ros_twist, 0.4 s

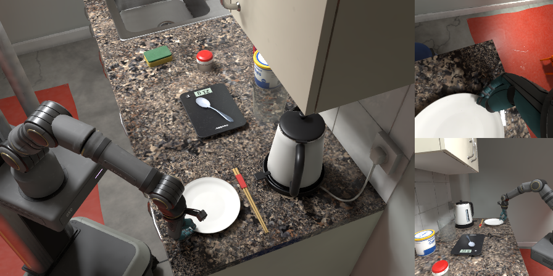R 563 24 21, 27 62 -74, -30 -68 -67, 0, tips 13 39 103, 17 46 104, 4 50 104. Camera 873 -454 1055, -30 58 -76, 91 42 -4

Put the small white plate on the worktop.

twist: {linear: {x: 0.001, y: 0.006, z: 0.003}, angular: {x: 0.00, y: 0.00, z: 0.00}}
gripper: {position: 0.000}
thumb: {thumb_x: -0.018, thumb_y: -0.062, thumb_z: 0.031}
index: {index_x: 0.002, index_y: 0.042, index_z: 0.019}
middle: {middle_x: 0.001, middle_y: 0.026, middle_z: 0.012}
